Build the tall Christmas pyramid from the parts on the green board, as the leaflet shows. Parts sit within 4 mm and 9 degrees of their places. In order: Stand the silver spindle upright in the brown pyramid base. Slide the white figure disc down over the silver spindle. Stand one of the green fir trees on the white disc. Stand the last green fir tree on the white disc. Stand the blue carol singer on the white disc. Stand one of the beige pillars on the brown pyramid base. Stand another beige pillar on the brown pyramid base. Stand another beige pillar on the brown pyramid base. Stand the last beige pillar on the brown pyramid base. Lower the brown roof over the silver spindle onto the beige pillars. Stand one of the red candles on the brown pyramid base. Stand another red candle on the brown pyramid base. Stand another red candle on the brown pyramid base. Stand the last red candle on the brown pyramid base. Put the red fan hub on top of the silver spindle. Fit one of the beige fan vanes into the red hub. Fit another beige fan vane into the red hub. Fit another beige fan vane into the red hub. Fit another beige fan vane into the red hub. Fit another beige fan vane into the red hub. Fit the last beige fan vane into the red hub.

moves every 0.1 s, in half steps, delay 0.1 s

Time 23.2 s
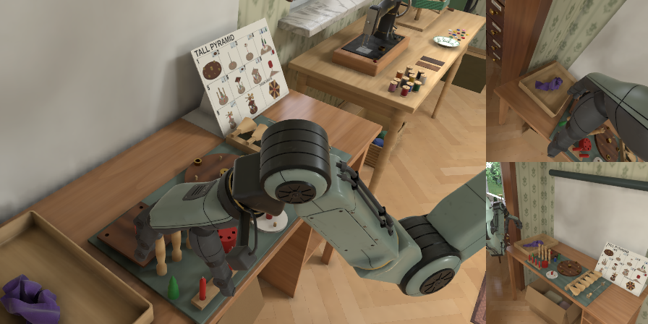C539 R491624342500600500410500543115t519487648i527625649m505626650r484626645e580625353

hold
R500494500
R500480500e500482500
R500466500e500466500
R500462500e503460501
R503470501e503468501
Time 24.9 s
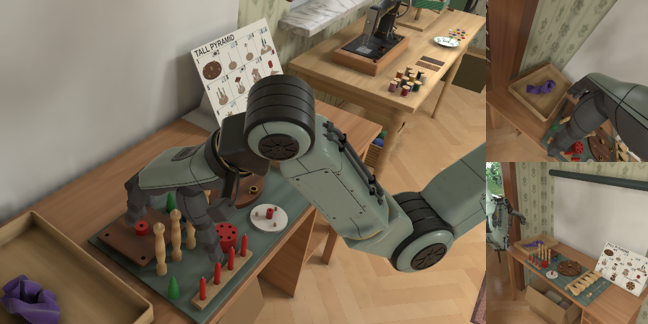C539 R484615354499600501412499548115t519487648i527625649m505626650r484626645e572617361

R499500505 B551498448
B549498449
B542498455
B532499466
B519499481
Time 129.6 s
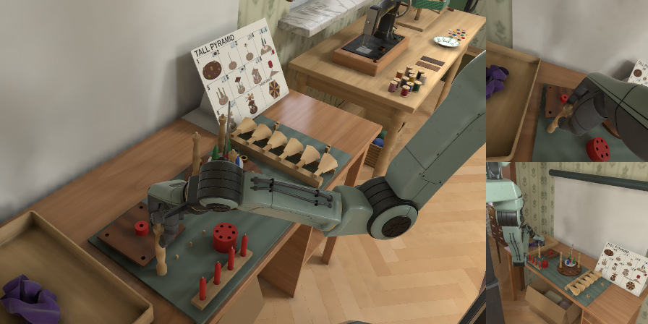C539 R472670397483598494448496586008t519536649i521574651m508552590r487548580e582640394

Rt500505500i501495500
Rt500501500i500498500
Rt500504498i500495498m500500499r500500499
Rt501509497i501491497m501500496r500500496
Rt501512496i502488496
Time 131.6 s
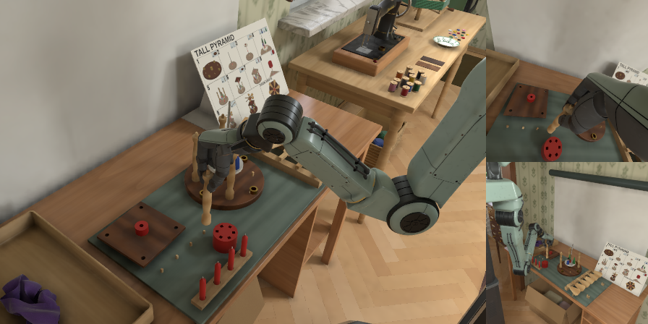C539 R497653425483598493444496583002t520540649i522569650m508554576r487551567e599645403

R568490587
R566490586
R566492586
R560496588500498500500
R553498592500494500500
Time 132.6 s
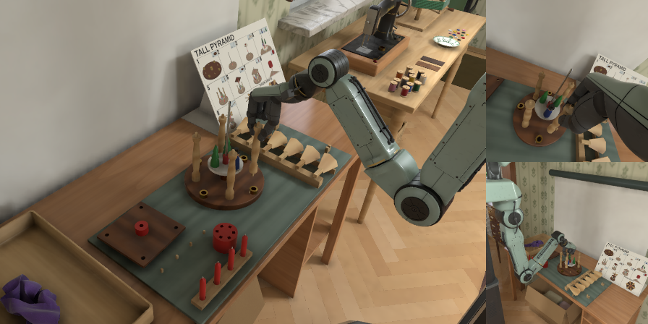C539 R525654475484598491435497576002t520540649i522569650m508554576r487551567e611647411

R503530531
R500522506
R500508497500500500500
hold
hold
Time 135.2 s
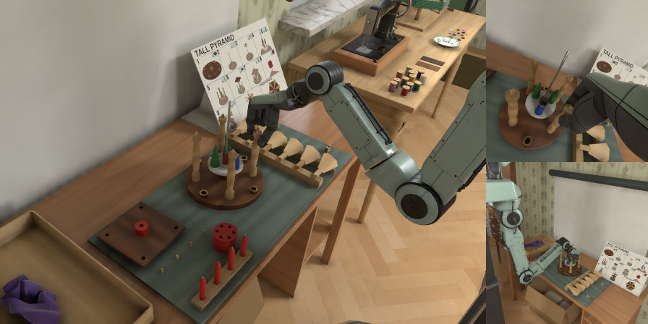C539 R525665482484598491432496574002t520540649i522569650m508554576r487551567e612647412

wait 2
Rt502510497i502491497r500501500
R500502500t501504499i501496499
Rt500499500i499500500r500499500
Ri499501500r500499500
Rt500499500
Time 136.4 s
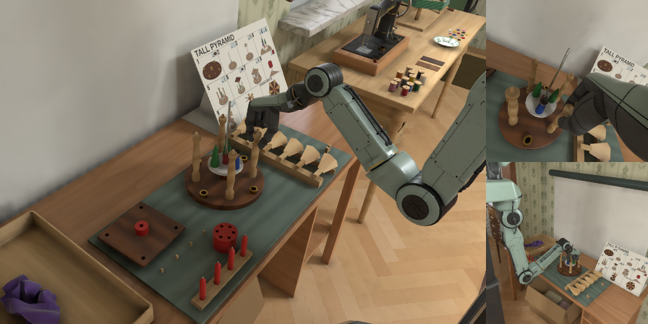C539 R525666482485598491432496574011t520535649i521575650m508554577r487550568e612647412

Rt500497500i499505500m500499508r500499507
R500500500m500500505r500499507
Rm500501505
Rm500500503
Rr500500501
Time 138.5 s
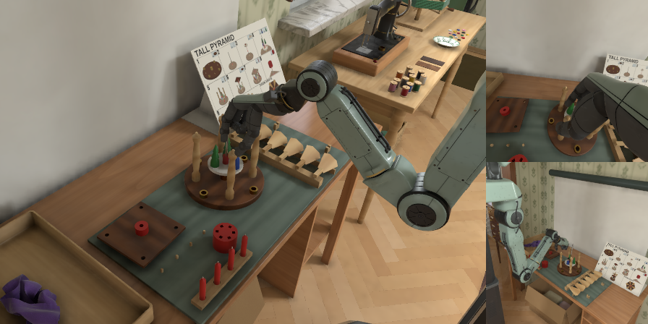C539 R506651453466591478443498582026t519525649i520587650m508552589r487548579e610647408

R423550453500500503500
R424552455
R422552456
R421552455498500501500
R421552455
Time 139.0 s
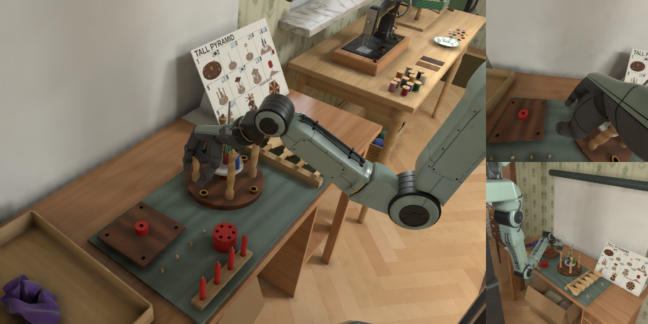C539 R484665440465591478443498582026t519525649i520587650m508552589r487548579e603646408

R422554456
R424552458
R428548459500502503500
R439544466
R459538477
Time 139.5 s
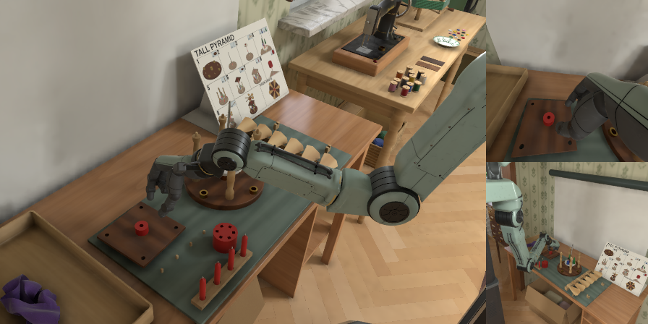C539 R464679427464591477444499583026t519525649i520587650m508552589r487548579e590643407

R478530490
R492516499
hold
hold
hold
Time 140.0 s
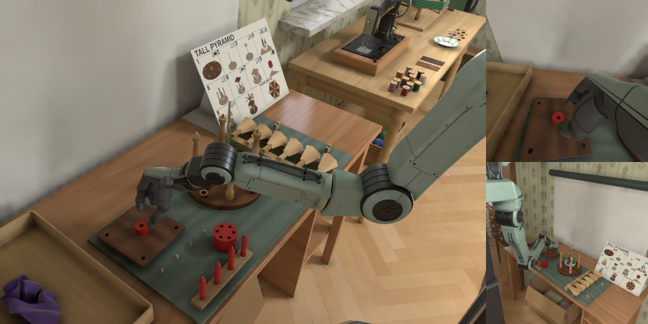C539 R459684425464590477444498583026t519525649i520587650m508552589r487548579e586641406

R500500500
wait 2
R498514494
R494530490t500502500i500498500
R491534489
R488528492t500503500i500497500
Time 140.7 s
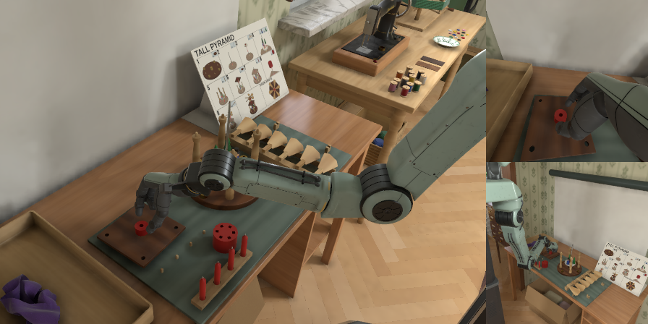C539 R458689424464591478444498583025t520526649i520586650m508552589r487548579e585641406

R492518497t500505500i500494500
Rt500505500i500494500
R500502500t500505500i500493500
Rt500504500i501493500
Rt500501499i500497499
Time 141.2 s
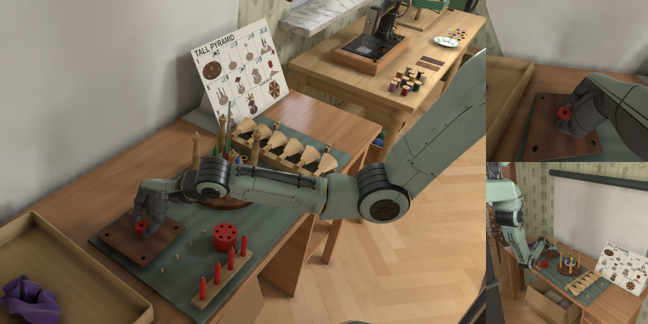C539 R457692423464590478444498583016t520531649i520580651m508552589r487548579e584641406

Rt500506499i501492498m500500499r500500499
Rt501512497i502488496m500500496r500500496
Rt501516496i502485496
Rm500500496r500500496
R500500500t501516496i502485496m500500496r500500497
Rm500500496r500500497
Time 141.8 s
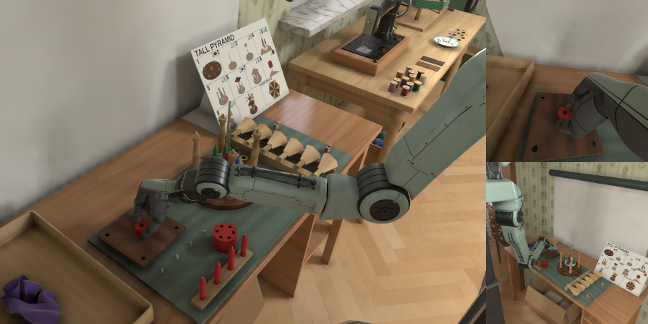C539 R457692423464590478444498583014t520532648i520578650m508553585r487548575e584641406

Rm500500496r500501497
Rm500500496r500501497
hold
R500498500m500500497r500501497
R500484500m500501497
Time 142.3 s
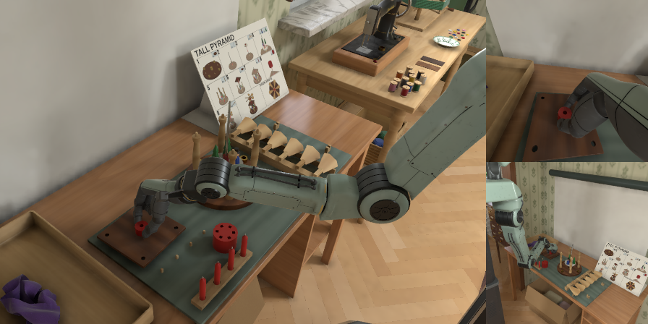C539 R457692423464590478444498583014t520532648i521578650m508553579r487549570e584641406

R502466506
R510448523m500501498r500502498
R517436544
R520428557
R524428564
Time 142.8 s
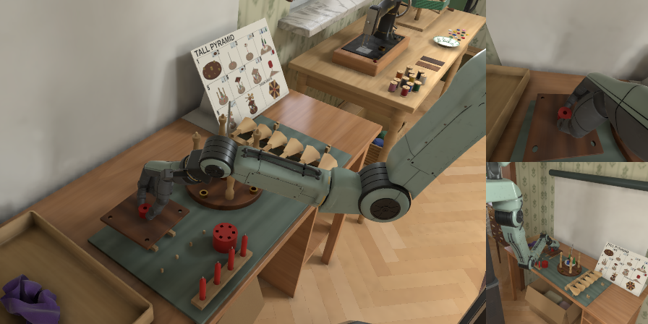C539 R459680430464590478444498583015t520532648i521578650m508554576r487552567e585641407

R525428566
R525428566
R522426565
R522428565
R525428566
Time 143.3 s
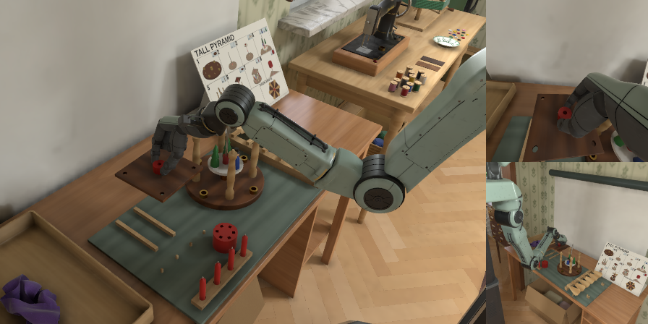C539 R466660447463590478444498583015t519532648i521578650m508554576r487552567e585640413

R525428566
R524426567
R525428566
R524428564
R524428564500502497500
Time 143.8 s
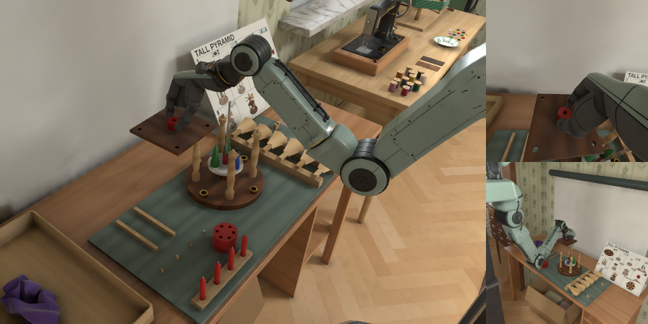C539 R473640465464590477444498583015t519532648i521578650m508554576r487552567e580637422

R521432561
R520440554
R516456539500500500500
R509472526
R505486512
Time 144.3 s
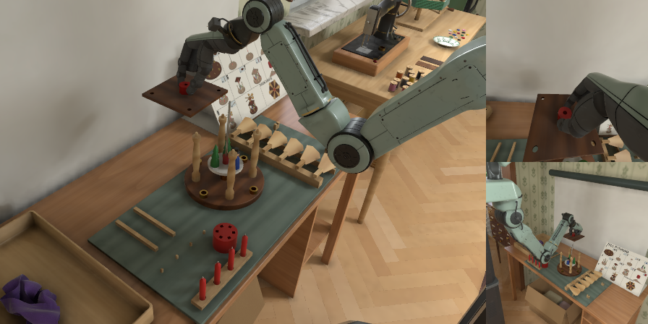C539 R478625479464591478445499583015t519532648i521578650m508554576r487552567e574631433

hold
hold
hold
hold
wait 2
R517500501
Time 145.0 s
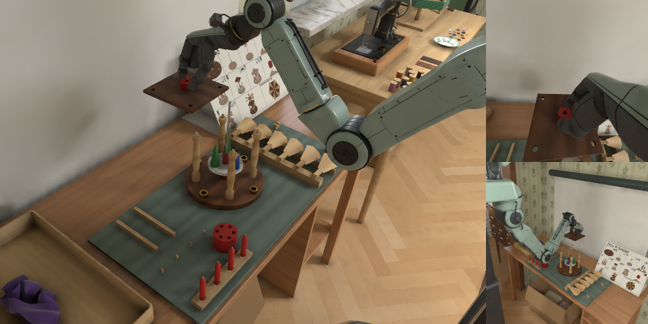C539 R479624480464591478445499583015t519532648i521578650m508554576r487552567e573630434

R538502501498500501500
R566504503496500501500t502516496
R588506503493500501500
R595506505493500501500
R589508505493500501500
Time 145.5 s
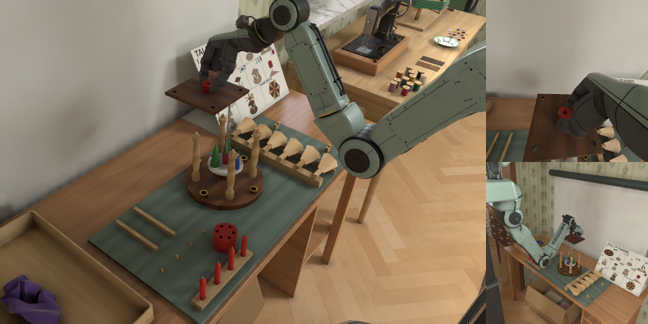C539 R494625481463590475445501584014t520532648i521578650m508554576r487552567e582635433

R561514503
R533518501497500500500
R513514499
hold
hold
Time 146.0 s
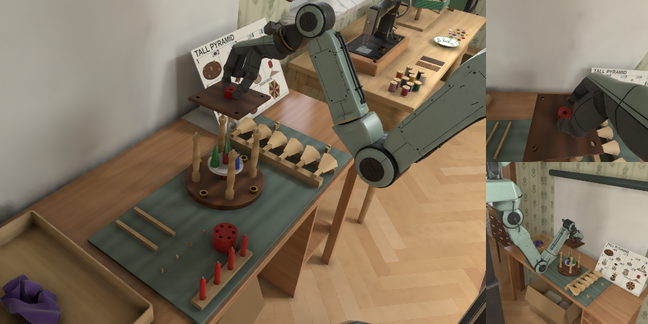C539 R506628481462588473445503584014t520532648i521578650m508554576r487552567e591639431

hold
hold
hold
R498500501502500499500
R500502503
R500504503
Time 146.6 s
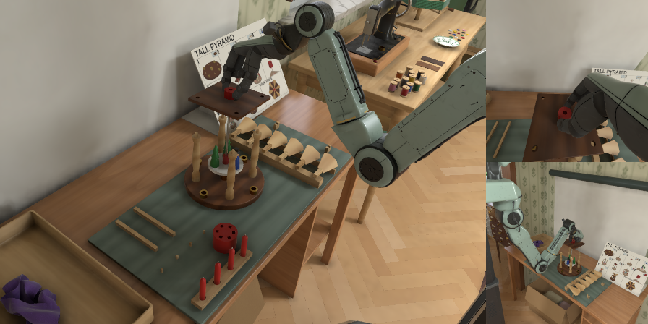C539 R506628482463589473445503584014t520532648i521578650m508554576r487552567e591639431

R500504500
R500504500
R500504500
R500506500
R502506499
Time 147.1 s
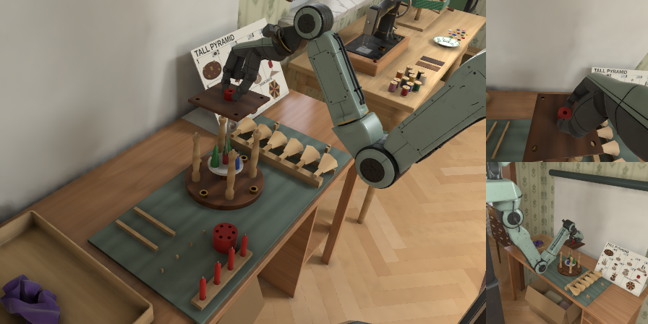C539 R506630482463589473445503584014t520532648i521578650m508554576r487552567e592639431

R502508499
R500508500
R500508500
R500508500
R500506500
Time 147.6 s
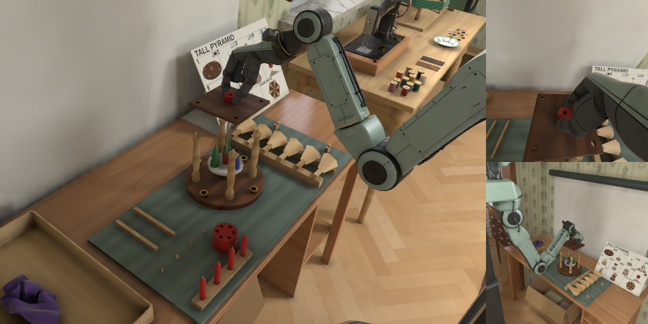C539 R506632482463589473445503584014t520532648i521578650m508554576r487552567e593640430

hold
hold
R501510492501500502500t503515496
R501520486504498502500
R500530482506498500500
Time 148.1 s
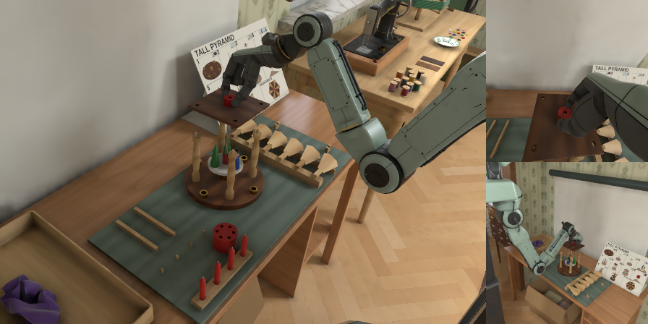C539 R506634481463589474445502584014t520532648i521578650m508554576r487552567e594640428

R498536483507500499500
R499546487506500500500
R500546494
R500538497
R502526499
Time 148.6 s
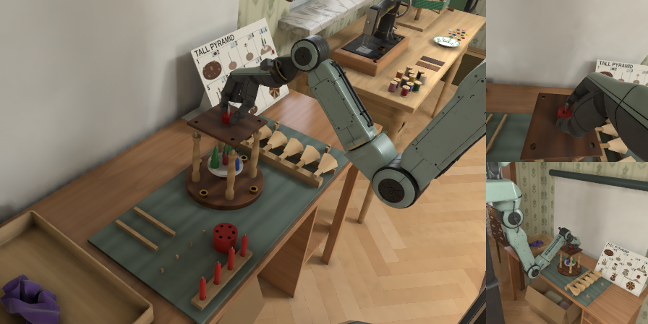C539 R506646478463590477444498583014t521532648i521578650m508554576r487552567e600644421

R500512500
hold
hold
Rt500515496
hold
hold
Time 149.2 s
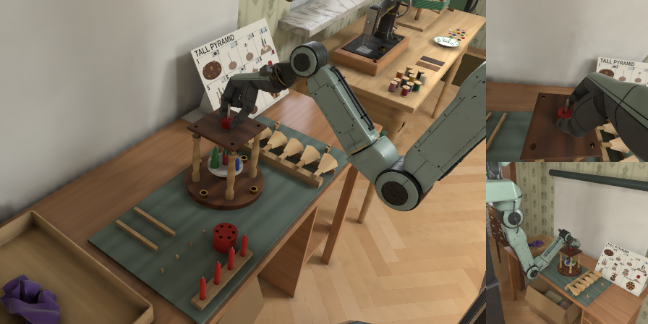C539 R506648478463590477444498583014t521532648i521578650m508554576r487552567e602644419

hold
R502500499500498500500
R503504500503496500500
R503506500503496500500
R503504500503494500500
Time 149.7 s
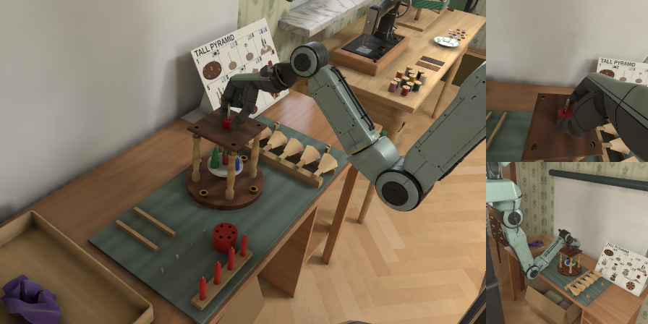C539 R506648478463590477443497582014t521533648i521578650m508554576r487552567e602644419

R501502502
R500504503
R498504501
R498504501
R500504500
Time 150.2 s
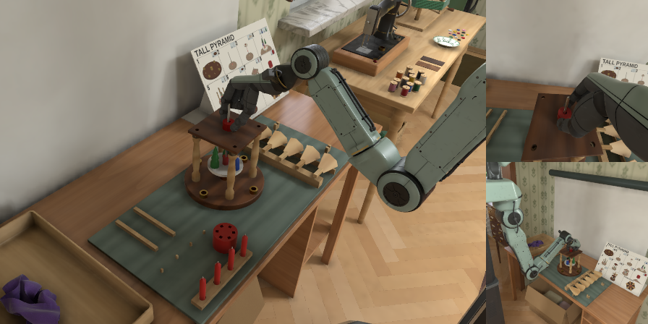C539 R506650478464590478441496581014t521533648i521578650m508554576r487552567e603645419

R500504500
R500504500
R500506500
R502506499
R502506499
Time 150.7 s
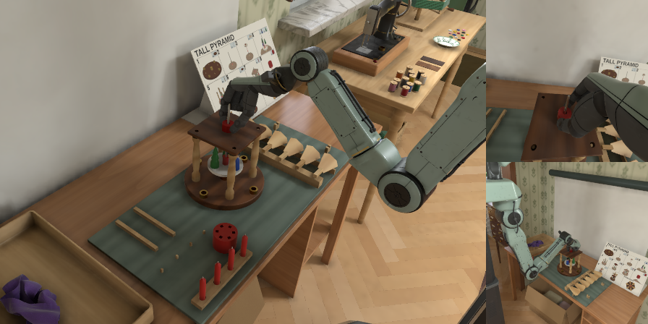C539 R506651478464590478441496581014t521533648i521578650m508554576r487552567e603645418

R500506500
R500508500
hold
hold
R500500500
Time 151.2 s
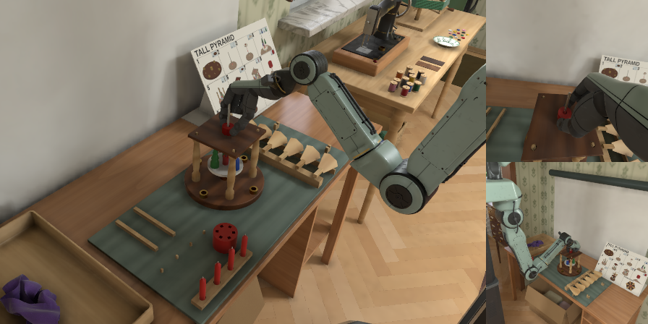C539 R506653478463590478441496581014t521533648i521578650m508554576r487552567e604645418

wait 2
Rt500507499i501492498
R500498500t500501500i500499500
Rt500499500i500501500
R500496500
Rt500499500i500501500
R500496500
Rt500495500i499505500m500500501r500500501
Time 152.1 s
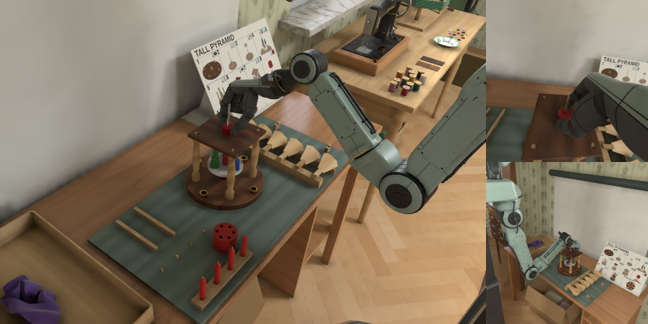C539 R506652478464590478441496581018t520530649i520580651m508554576r487552567e604645418

Rt500493500i499508499m500499506r500498505
Rt499495500i499506499m500498509r500498506
Rm500498509r500499506
Rt499500500m500500507r500499507
Rm500500503r500499506
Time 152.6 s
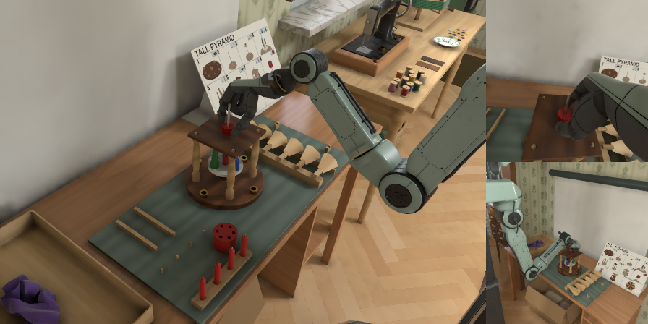C539 R506652478463590478441496581026t520524649i519587650m508552585r487550574e604645418

R501498502t500501500m500500503r500498505
R507484505m500500502r500499502
R511466506502500499500t500502500i500499500m500501502
R503448500t500505500i500496500
R491434489502498499500i501492500
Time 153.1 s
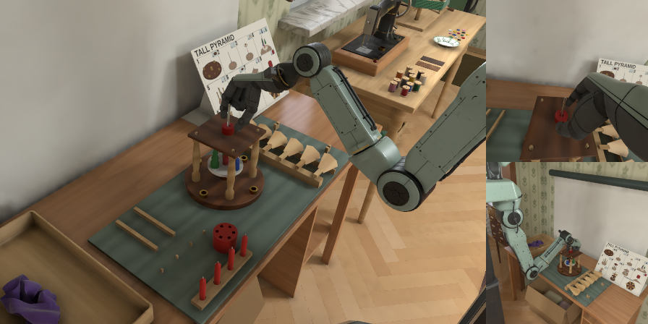C539 R507647479464591478441496581025t519526649i519587650m508552589r487548579e603645419

R472432468505496496500t500505500i501496500
R458440446509494492500t500504500i501496500
R462474422515492487500t500504500i500496500
R474512406520488483500t500501500i500498500
R483532398523486480500t500507498i500493498m500500498r500500498
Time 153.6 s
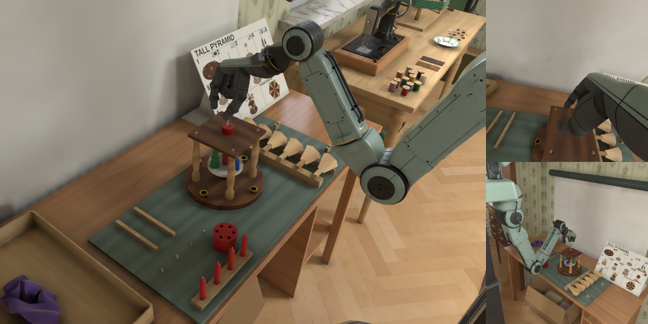C539 R500635465472595485437493577014t520533649i520580650m508553589r487548579e593642421

R486536398523486480500t500501500i500499500m500500501r500500501
R487538400523486480500t500503500i500497500m499500500r499500500
R487538400524486482500t501507499i501494499m500500497r500501498
R490540400522486483500t500499500i500502500m500500501r500500501
R493542400521486482500i500503501m500500501r500500501
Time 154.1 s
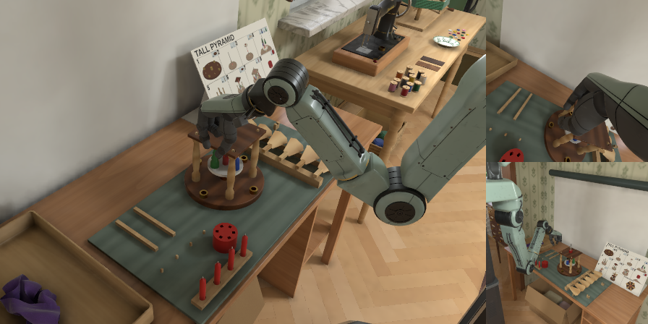C539 R497645438490599505426489566005t520539648i521574649m508553587r486549578e595644408

R500546402521486482500
R507550407520488483500
R515552410520488483500
R522554412518488484500
R530558416517490486500
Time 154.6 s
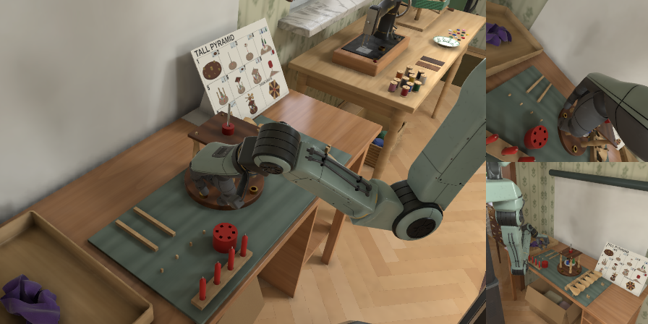C539 R499658413505597526417489555012t520535648i521578650m508552589r486548580e599645399

R534560420515490484500
R532558427515490484500
R529554438514492488500
R521544466508494493500
R512534492
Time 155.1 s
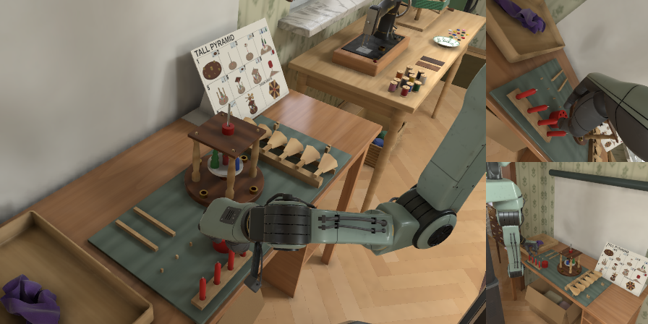C539 R508674394513590541412492546012t520535648i521578650m508552589r486548580e604646395

R504518505499500498500
hold
hold
hold
hold
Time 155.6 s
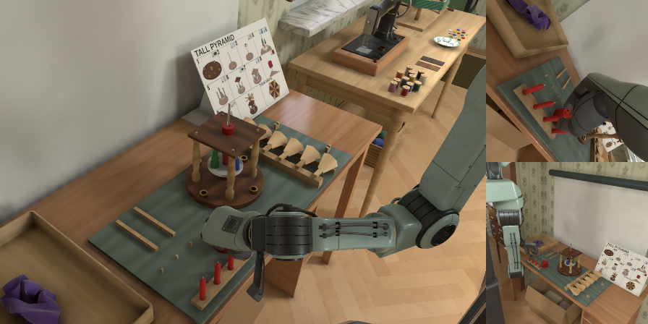C539 R509677395514590541411493546012t520535648i521578650m508552589r486548580e606646396

hold
hold
R501510504
R502522509
R505532512
R506534516t500501501i500498500
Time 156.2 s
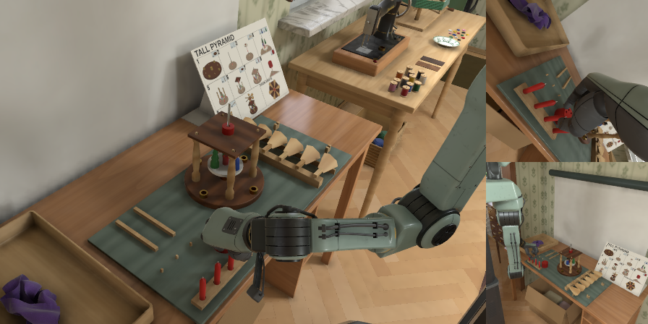C539 R509679396514590541411493546012t520535648i521578650m508552589r486548580e606646396

R505530515t500502500i500497499
R504520510t501507498i501492498m500500498r500500498
R502512506t500503500i500497500m500500501r501500500
Rt500503501i500498501m500500501r500500501
R500502500i499499501r500500501
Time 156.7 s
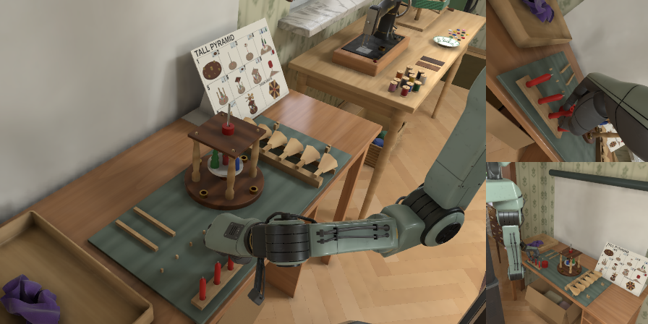C539 R510686399514590541411493546004t520539648i522573649m508552588r486548579e609647398

R501502502t499504500i500496500
Rt499506500i500495500
R500500500t500506500i501495500
Rt501505498i501496498m500500499
Rt502511496i502489496m500500497r500500497
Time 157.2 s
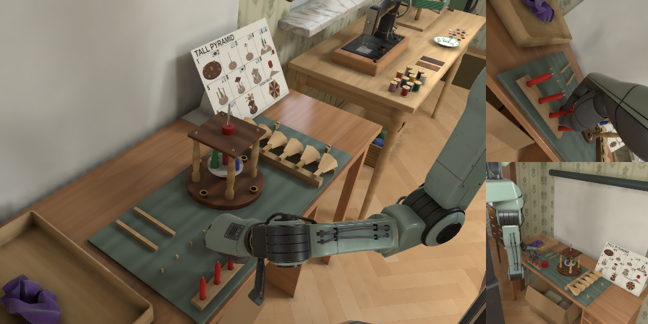C539 R510686399514590541411493546001t519542650i521571651m508552590r486548580e610647398

Rt502518493i503482493m500500496r500500496
Ri503482493m500500496
Rt502518494i503482493m500500496r500500497
Rm500500496r500500497
Rm500500496r500500497
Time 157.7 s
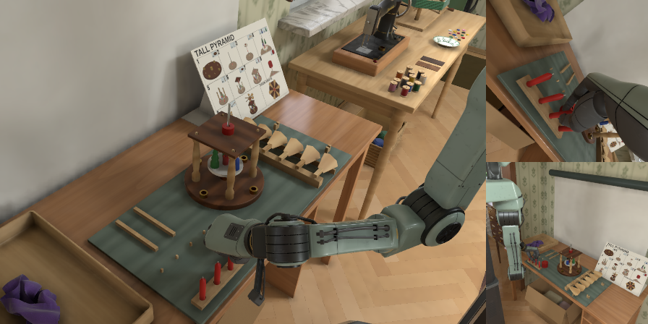C539 R510686399514590541411493546000t519543648i522569650m508553585r486549576e610647398

Rm500500496r500501497
R500496500m500500496r500501497
R500482500
R498464501m500500497r500501497
R489448512500504500500
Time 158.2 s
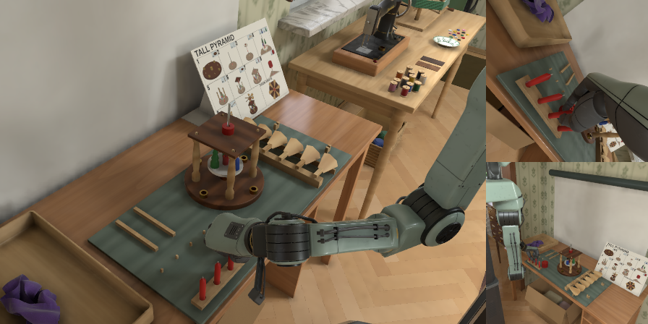C539 R510685399514590541411493546000t519543648i522569650m508553579r486550571e609647398

R475442527500510500500m500501498r500501498
R453452549500518500500
R434466568500524500500t503518494m500501499r500501499
R426474577500526500500
R428476579500526500500
